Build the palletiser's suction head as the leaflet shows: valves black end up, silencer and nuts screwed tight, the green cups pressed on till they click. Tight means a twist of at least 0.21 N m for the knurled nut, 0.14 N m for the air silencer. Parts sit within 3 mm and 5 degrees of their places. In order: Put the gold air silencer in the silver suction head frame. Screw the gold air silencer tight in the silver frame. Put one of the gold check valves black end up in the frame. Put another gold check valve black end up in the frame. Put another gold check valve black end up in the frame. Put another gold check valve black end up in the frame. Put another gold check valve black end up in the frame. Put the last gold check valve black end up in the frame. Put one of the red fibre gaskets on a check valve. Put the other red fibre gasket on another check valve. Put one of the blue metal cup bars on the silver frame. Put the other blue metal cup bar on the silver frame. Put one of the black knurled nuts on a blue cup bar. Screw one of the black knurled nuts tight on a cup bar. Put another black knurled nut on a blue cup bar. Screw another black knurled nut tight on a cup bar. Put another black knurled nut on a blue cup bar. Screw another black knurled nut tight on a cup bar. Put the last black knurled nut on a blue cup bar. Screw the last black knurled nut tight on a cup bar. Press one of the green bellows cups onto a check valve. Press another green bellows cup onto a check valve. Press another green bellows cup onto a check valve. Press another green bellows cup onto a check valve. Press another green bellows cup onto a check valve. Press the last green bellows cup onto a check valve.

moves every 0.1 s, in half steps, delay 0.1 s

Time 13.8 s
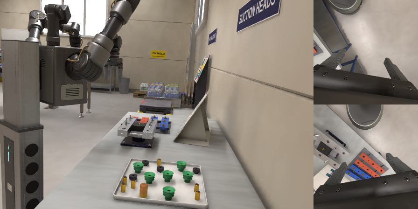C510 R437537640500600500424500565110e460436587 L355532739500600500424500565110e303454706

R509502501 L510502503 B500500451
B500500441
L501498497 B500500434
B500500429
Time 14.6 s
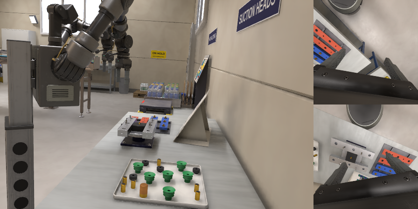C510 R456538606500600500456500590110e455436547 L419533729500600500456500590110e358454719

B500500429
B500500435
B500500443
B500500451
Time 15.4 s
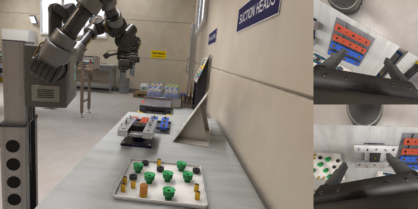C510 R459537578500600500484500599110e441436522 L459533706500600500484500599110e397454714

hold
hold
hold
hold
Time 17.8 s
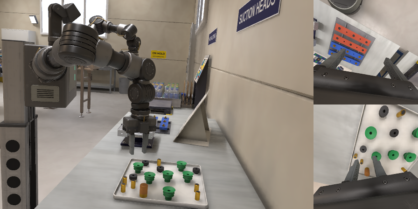C510 R490588474499600501593500538037e443497443 L458533707500600500483500599110e396454714

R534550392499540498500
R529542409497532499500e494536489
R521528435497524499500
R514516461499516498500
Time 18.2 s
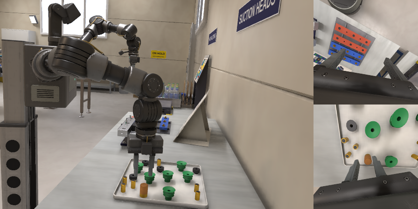C510 R495597456499600500599501515037e441505441 L458533707500600500483500599110e396454715

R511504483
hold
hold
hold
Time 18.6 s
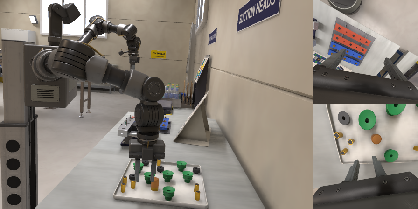C510 R496598453500600500599500512037e441506441 L458533707500600500483500599110e396454715

R510502516500496500500
R521504531500492500500
R535506551500488500500
R543508561500486500500
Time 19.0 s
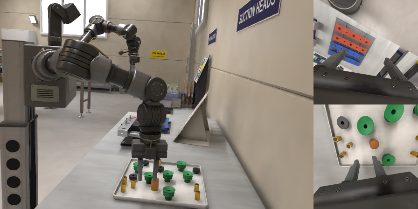C510 R500599459500600500599500517037e446505445 L458533707500600500483500599110e396454714

R535522549500488500500
R519536529
R506538511499498498500e513528508
R501530502499498498463
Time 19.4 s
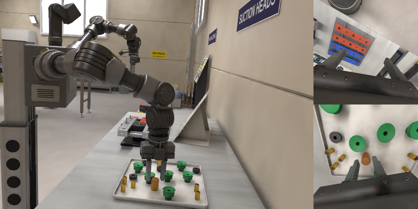C510 R505605467500600500598500522037e453508450 L458533707500600500483500599110e396454715

R499518498
hold
hold
R500498500
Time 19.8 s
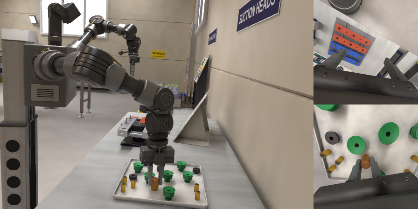C510 R505607466500600500597500523024e453509450 L458533707500600500484500599110e396454715

R500480500
R499458504
R495436523500494500500
R491424548500486500500
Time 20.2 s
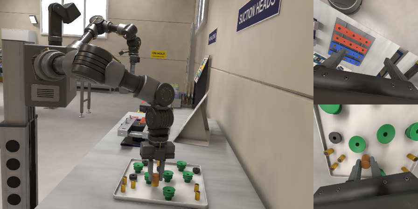C510 R505600468501600500597499524024e452506449 L458533707500600500483500599110e396454715

R485438584500476500500
R481462613501468502500
R480478628501464502500
R479480633501462502500e547474553
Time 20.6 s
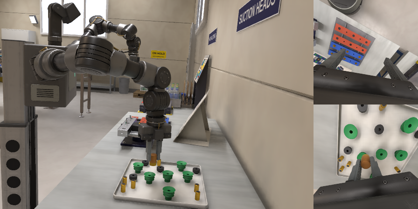C510 R501590489501600500590499543024e456501453 L458533707500600500483500599110e396454715

R477478633501462502500e550472563
R477478631500462500500e549470567
R477476631500462500500
R477478631500462500500
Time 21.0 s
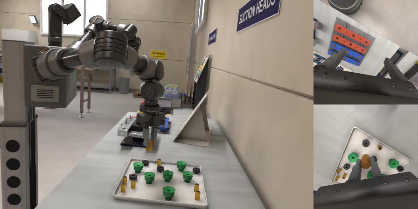C510 R496585516501600499575500566024e466494468 L458533707500600500483500599110e396454714

R479480631501462502500
R479480631503462501500
R477480633502462499500
R477482631500462500500e536478613
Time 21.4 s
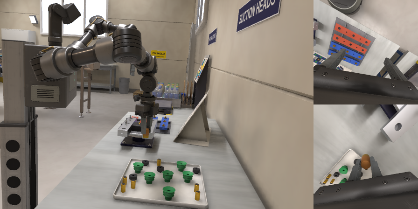C510 R491581543501600500554500584024e476491488 L458533707500600500483500599110e396454714

R477486633500462500500e530478619
R477488633500462500500
R477490631502462499500
R476492630502464499500
